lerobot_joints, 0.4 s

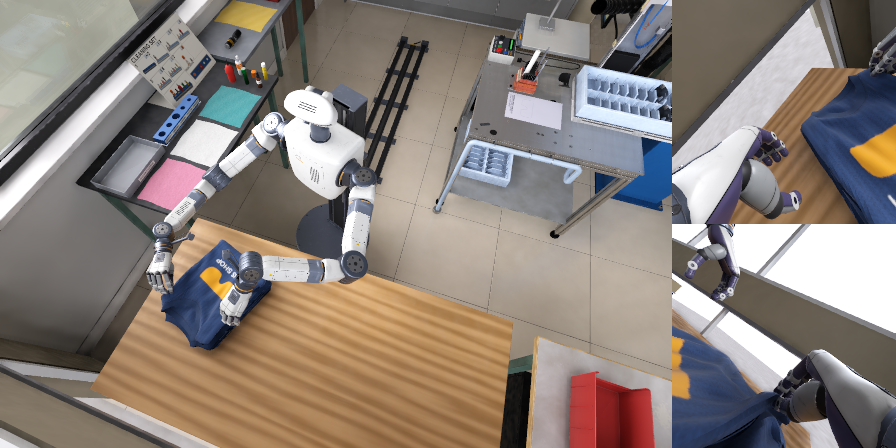R joints 62 21 -43 49 124 -37 -75, 804 -94 123, 50 59 -63, 41 48 78, 0, tips 15 37 126, 21 52 126, 4 51 126, -12 47 122, -27 49 109. L joints 88 33 -66 80 59 -85 41, 691 181 202, 0 0 -100, -100 1 0, 50, tips 14 -14 124, 21 -79 125, 4 -79 125, -13 -80 121, -28 -81 110. Torso joints 576. Base. Camera 703 627 1333, -36 -31 -88, -64 77 -1
{"right_j1.pos": 62.4, "right_j2.pos": 20.8, "right_j3.pos": -42.6, "right_j4.pos": 48.7, "right_j5.pos": 123.7, "right_j6.pos": -36.8, "right_j7.pos": -75.4, "right_grip.pos": 0, "right_thumb_x.pos": 14.9, "right_thumb_y.pos": 36.5, "right_thumb_z.pos": 125.8, "right_index_x.pos": 20.9, "right_index_y.pos": 51.6, "right_index_z.pos": 126.0, "right_middle_x.pos": 3.8, "right_middle_y.pos": 50.7, "right_middle_z.pos": 125.7, "right_ring_x.pos": -12.4, "right_ring_y.pos": 46.8, "right_ring_z.pos": 121.7, "right_little_x.pos": -27.1, "right_little_y.pos": 49.1, "right_little_z.pos": 109.5, "left_j1.pos": 88.1, "left_j2.pos": 33.1, "left_j3.pos": -65.6, "left_j4.pos": 80.3, "left_j5.pos": 58.9, "left_j6.pos": -85.0, "left_j7.pos": 41.1, "left_grip.pos": 52, "left_thumb_x.pos": 14.4, "left_thumb_y.pos": -14.1, "left_thumb_z.pos": 124.4, "left_index_x.pos": 21.1, "left_index_y.pos": -79.1, "left_index_z.pos": 125.0, "left_middle_x.pos": 3.7, "left_middle_y.pos": -79.0, "left_middle_z.pos": 125.2, "left_ring_x.pos": -12.6, "left_ring_y.pos": -79.7, "left_ring_z.pos": 121.3, "left_little_x.pos": -28.0, "left_little_y.pos": -81.2, "left_little_z.pos": 109.5, "t1.pos": 576.0, "forward.pos": 0.0, "left.pos": 0.0, "turn_left.pos": 0.0}

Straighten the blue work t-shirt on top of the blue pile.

{"right_j1.pos": 66.9, "right_j2.pos": 23.2, "right_j3.pos": -50.5, "right_j4.pos": 51.1, "right_j5.pos": 121.9, "right_j6.pos": -35.5, "right_j7.pos": -67.1, "right_grip.pos": 0, "right_thumb_x.pos": 16.4, "right_thumb_y.pos": 54.0, "right_thumb_z.pos": 120.0, "right_index_x.pos": 20.0, "right_index_y.pos": 41.4, "right_index_z.pos": 122.3, "right_middle_x.pos": 4.2, "right_middle_y.pos": 46.6, "right_middle_z.pos": 123.5, "right_ring_x.pos": -12.4, "right_ring_y.pos": 47.4, "right_ring_z.pos": 121.6, "right_little_x.pos": -27.1, "right_little_y.pos": 49.5, "right_little_z.pos": 109.5, "left_j1.pos": 88.1, "left_j2.pos": 33.1, "left_j3.pos": -65.6, "left_j4.pos": 80.3, "left_j5.pos": 58.8, "left_j6.pos": -84.9, "left_j7.pos": 41.2, "left_grip.pos": 52, "left_thumb_x.pos": 14.6, "left_thumb_y.pos": -13.8, "left_thumb_z.pos": 124.4, "left_index_x.pos": 21.1, "left_index_y.pos": -79.3, "left_index_z.pos": 125.0, "left_middle_x.pos": 3.8, "left_middle_y.pos": -79.0, "left_middle_z.pos": 125.2, "left_ring_x.pos": -12.6, "left_ring_y.pos": -79.8, "left_ring_z.pos": 121.3, "left_little_x.pos": -27.9, "left_little_y.pos": -81.4, "left_little_z.pos": 109.5, "t1.pos": 576.2, "forward.pos": 0.0, "left.pos": 0.0, "turn_left.pos": 0.0}
